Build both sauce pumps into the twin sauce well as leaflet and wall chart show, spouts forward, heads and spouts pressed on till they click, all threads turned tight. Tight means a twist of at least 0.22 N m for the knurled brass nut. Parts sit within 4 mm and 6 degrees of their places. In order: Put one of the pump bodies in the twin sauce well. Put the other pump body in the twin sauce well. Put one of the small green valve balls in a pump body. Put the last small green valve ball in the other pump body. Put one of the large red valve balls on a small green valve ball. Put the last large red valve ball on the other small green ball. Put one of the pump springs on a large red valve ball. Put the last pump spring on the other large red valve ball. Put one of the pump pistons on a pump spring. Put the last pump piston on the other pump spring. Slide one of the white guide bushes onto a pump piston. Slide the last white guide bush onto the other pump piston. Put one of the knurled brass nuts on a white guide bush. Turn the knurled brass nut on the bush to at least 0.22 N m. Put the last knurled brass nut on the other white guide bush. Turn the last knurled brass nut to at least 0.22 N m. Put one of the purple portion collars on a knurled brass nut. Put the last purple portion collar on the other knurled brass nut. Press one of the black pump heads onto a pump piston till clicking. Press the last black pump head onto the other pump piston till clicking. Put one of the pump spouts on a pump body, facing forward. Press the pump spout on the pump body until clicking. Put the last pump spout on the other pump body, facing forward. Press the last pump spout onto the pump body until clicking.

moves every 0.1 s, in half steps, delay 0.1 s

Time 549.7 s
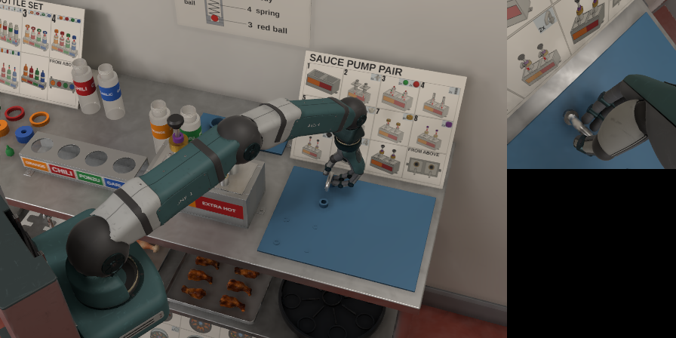C546 R542827559442580517576560477017t515531624i521563625m504563625e485737500

Rt500504500i500495500m500495500
Rt500504500i500495500m500495500
Rt500499500i500499500m500497500
Rt500506498i500496498m501498499
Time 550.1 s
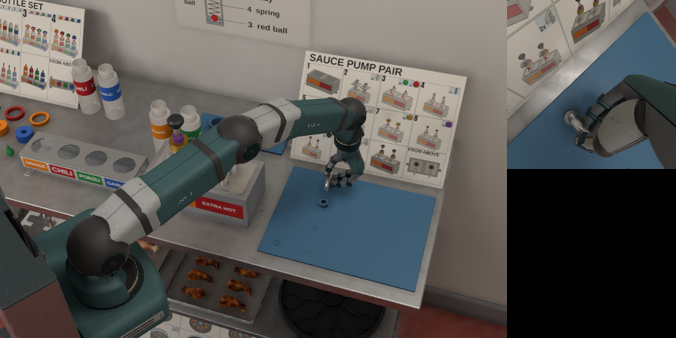C546 R542826559442580517576560477009t515533625i521558626m504558626e485737500

Rt501514495i500492496m501497497
Rt502519493i500489495m501495497
hold
hold
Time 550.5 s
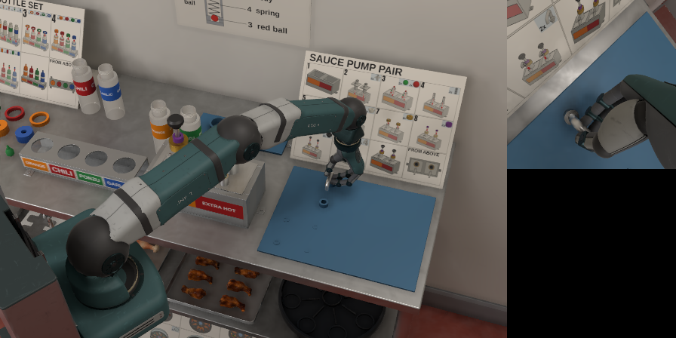C546 R542826559442580517576560477007t516535624i521557625m505557625e485737500

R500488500
R498474499i499489496
R493458496
R482446492500502500500
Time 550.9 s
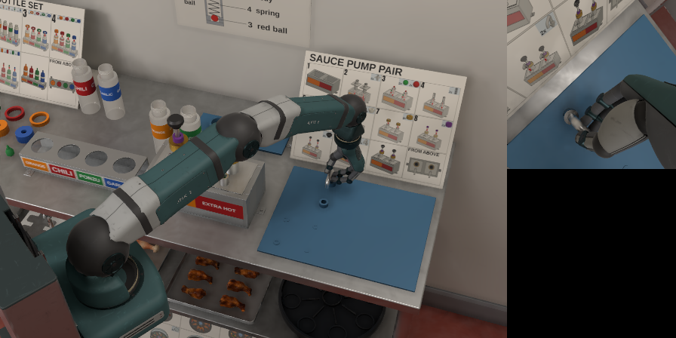C546 R542823559442580517577560477007t516536624i522557625m505558625e485735500

R461434484
R440430476499502502500
R422430471499504502500
R417434468498504503500
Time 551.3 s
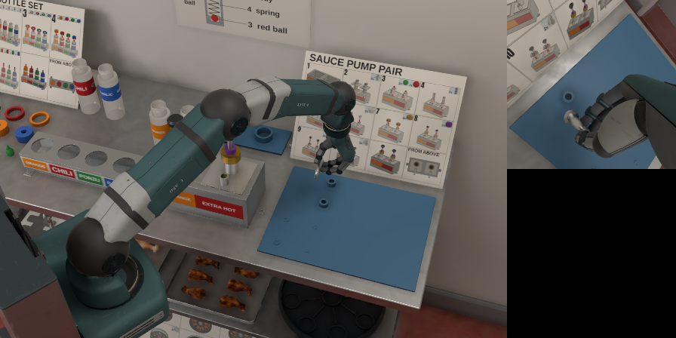C546 R533810556442580518576560476007t516536624i521557625m505558625e480718497

R415440467
R414444466496502502500
R411446466496504502500
R410448463
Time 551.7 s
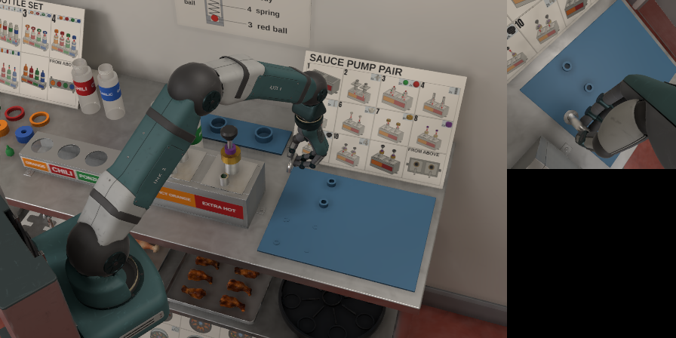C546 R515798549442579519575561474007t516536624i521557625m505558625e468697491

R407452464496502502500
R408456462
R407460464496498502500
R406462463496498502500
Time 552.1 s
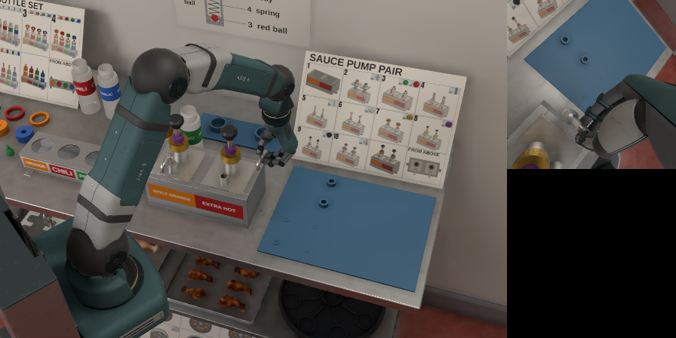C546 R496789542442579519574561472007t516536624i521557625m505558625e455683483

R403470464496496502500
R406478463496494502500
R421494468496494502500
R441508477496494502500
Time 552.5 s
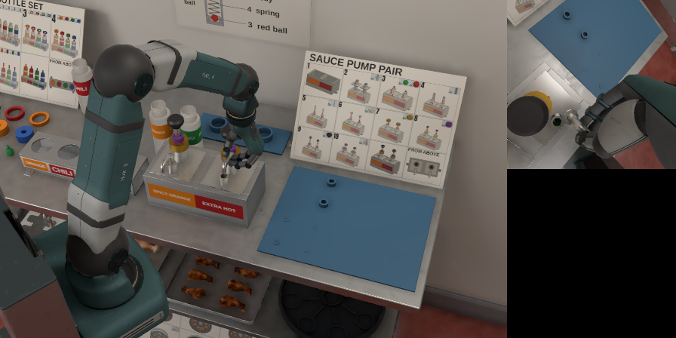C546 R477783535441579516574561473007t516536624i521557625m505558625e442674474

R467524492
R491532504
R504536514
R506532517500498500500t502516495m500493497
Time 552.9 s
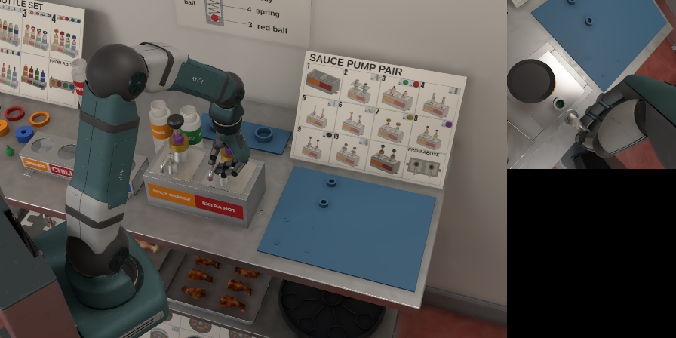C546 R471788534440579514574562473007t516536624i521557625m505558625e439673473

R505520512
hold
hold
hold
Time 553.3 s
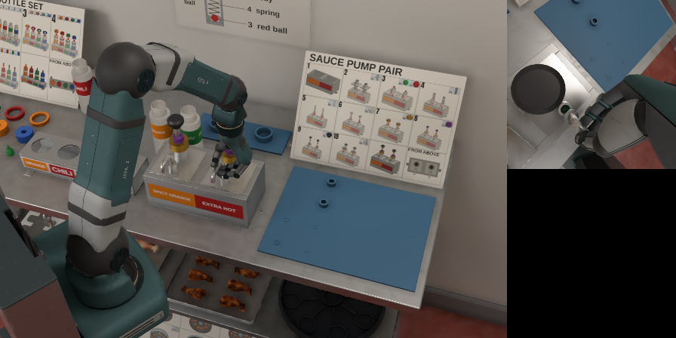C546 R472792536439579513574562474007t516536624i521557625m505557625e442675477

R504504509
R506510517500498500500
R507510516
R503510506
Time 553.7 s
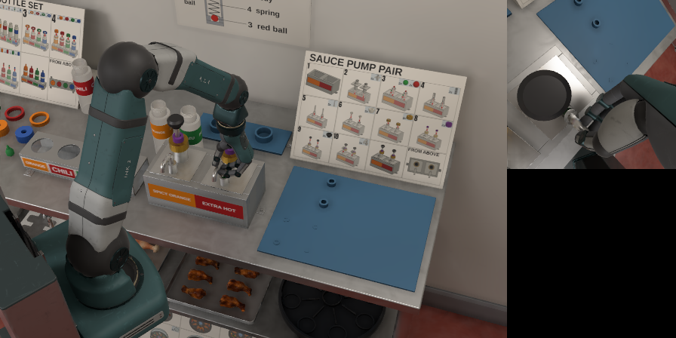C546 R473793538439578513575562475007t516536624i521557625m505557625e443676479

R500506500
R498506499
R500508500
R500510500
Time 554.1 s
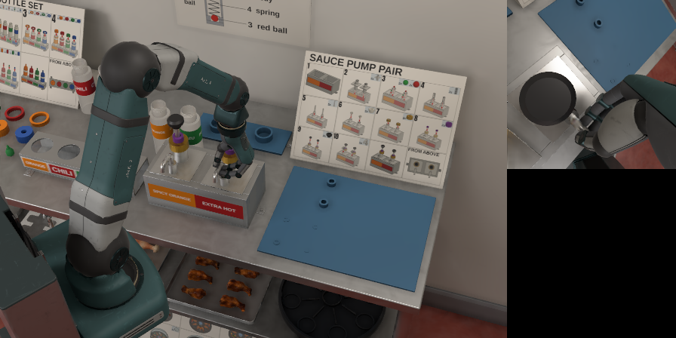C546 R473794538439579513575562475007t516536624i521557625m505557625e444677480

R501510498
R501508498
hold
hold
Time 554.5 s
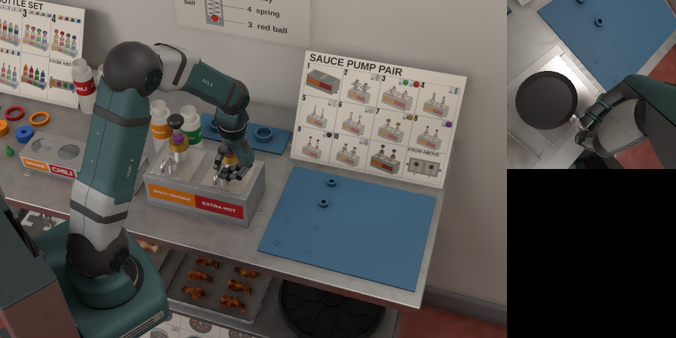C546 R473796538439579513575562475007t516535624i521557625m505557625e444678481

hold
R500500500t501508497i499495498m500497498
Rt499500500i500499500m500499500
Rt500498500i500502500m500502500
Rt500496500i500504500m500504500
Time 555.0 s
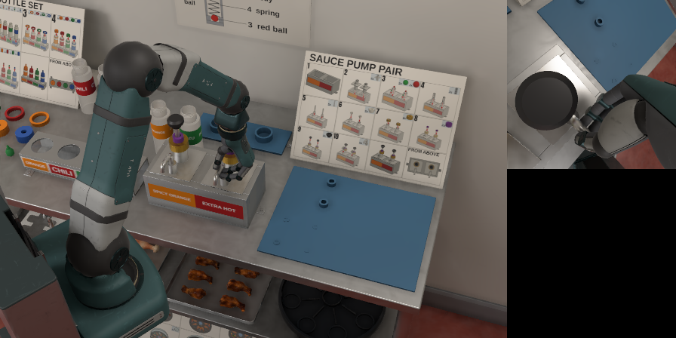C546 R473796538439579513575562475009t515534624i521558625m504558625e444678481

Rt500495500i500507500m500507500
Rt500495500i500507500m500507500
Ri500504500m500504500
Rt500499500
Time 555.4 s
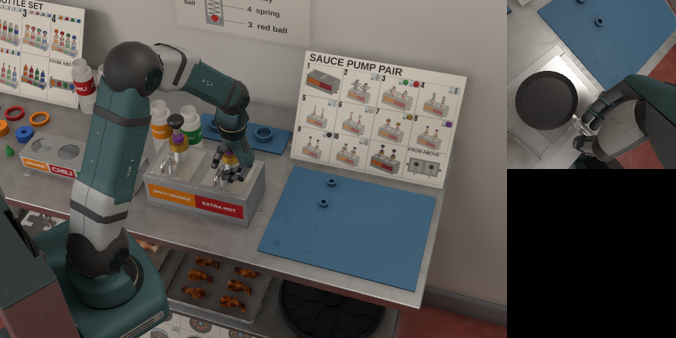C546 R473796538439579513575562475021t515529624i521565625m504565625e444678481

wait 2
R502496501
R507492500500502500500
R517492498500504500500
R524496498500506500500
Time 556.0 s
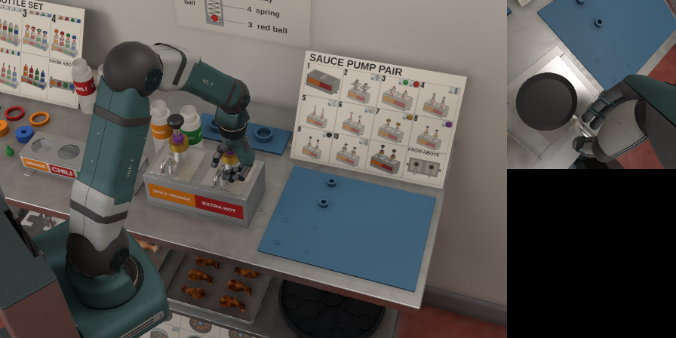C546 R473795538439579513574562474022t515528624i521565625m504565625e444678481

R520502498
R510506499
R503510499500502500500
R502510501
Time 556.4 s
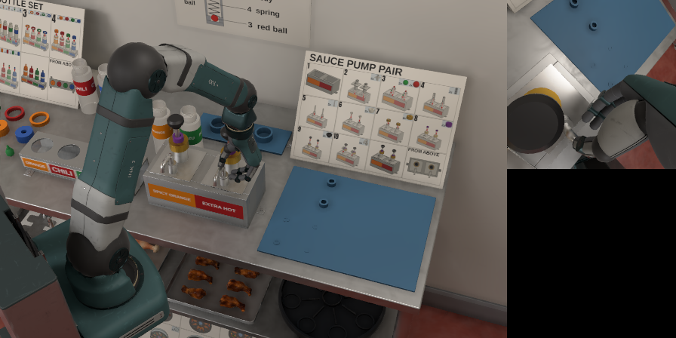C546 R477795538440578514574562473022t515528624i521565625m504565625e446678481

R502512501
R503512502
R502514504
R503516506
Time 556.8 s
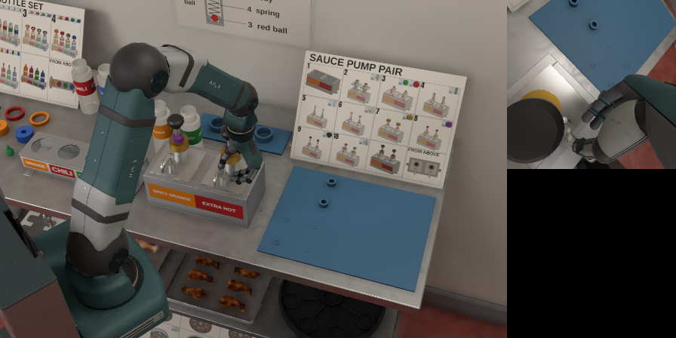C546 R478797538440578515574562472025t514525625i521565625m504565625e447679482

R501518505t502506499
R500518504t504509499
Rt505512499
Rt505515498
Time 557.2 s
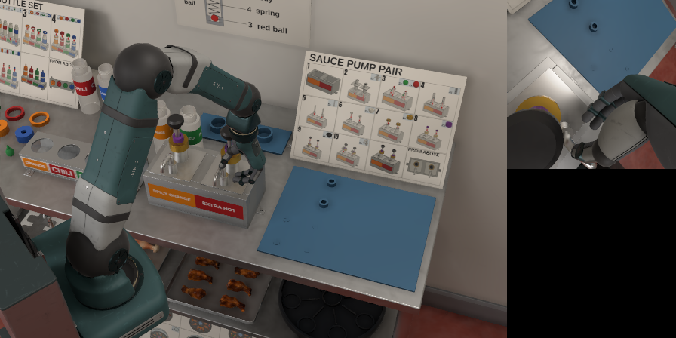C546 R479798539440578515574562472031t512519625i521565625m504565625e448680483

Rt506517498
Rt506519497
Rt506520497
Rt506522496
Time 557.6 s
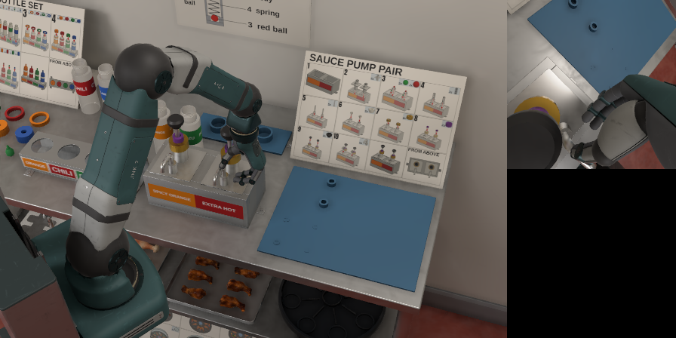C546 R480798538440578515573562472031t513520625i521565625m504565625e448680483

Rt507523496
Rt507524495
R493516505t507525495
Rt507526494
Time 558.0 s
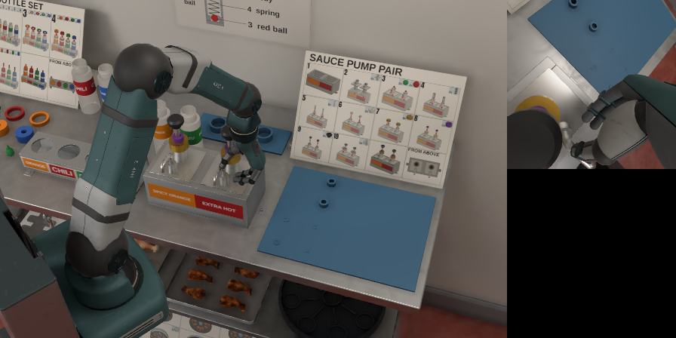C546 R479798538440578515573562472029t513521625i521565625m504565625e448680483

R494510503t507517496i500510500m500510500
R492490502t508507498i500519500m500516500
R491466495500502500500t507504498m500516500
R488434481t505497499i500511500m500511500
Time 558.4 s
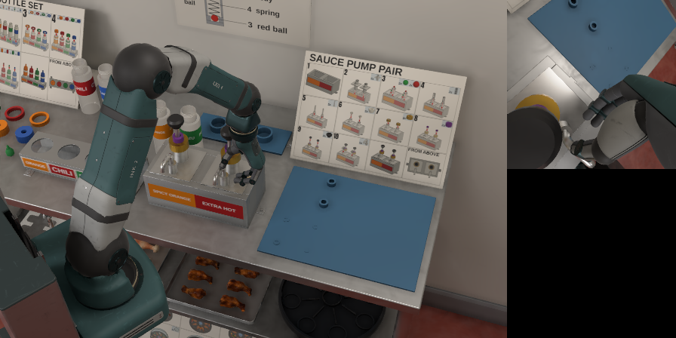C546 R479797538440578515573562472033t516525624i521573625m504573625e448680482

R484410468500502500500t497485501
R484410460500504500500t495484501
R487424462t495487501
R491442472t497493500
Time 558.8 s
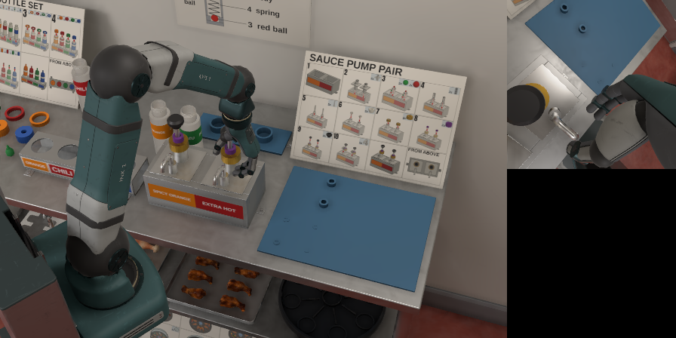C546 R476782533440579516573562470052t518516624i521584625m504584625e440673471

R493460480499502502500
R497480489
hold
hold
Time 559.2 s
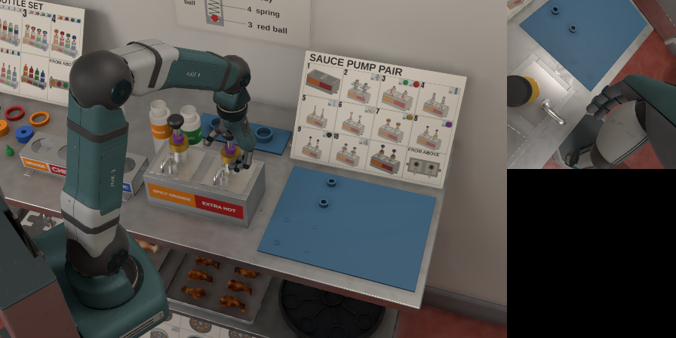C546 R475773528441579517572562469059t516510624i521584625m504584625e435670465

hold
hold
hold
hold
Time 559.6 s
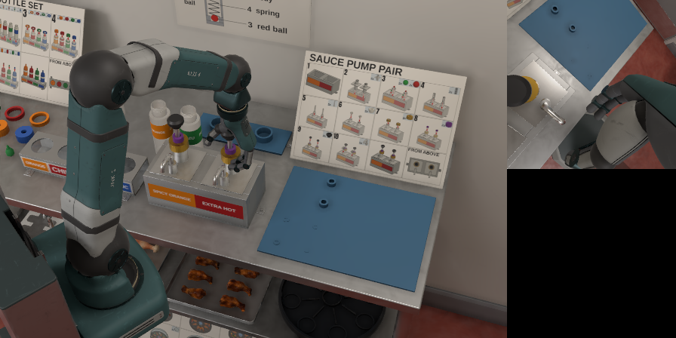C546 R475773528440578517572562469059t516510624i521584625m504584625e435670465

hold
hold
hold
hold
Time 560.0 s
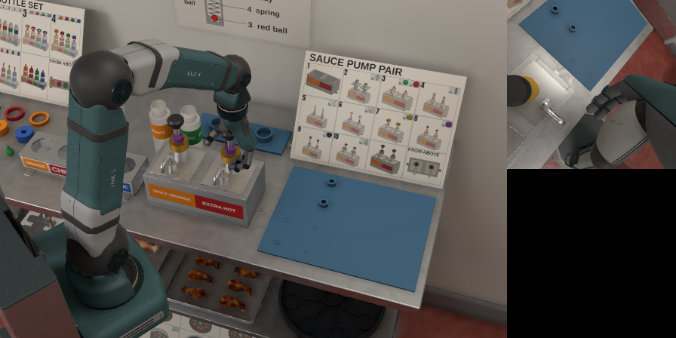C546 R475773528440578517572562469059t516510624i521584625m504584625e435670465

done
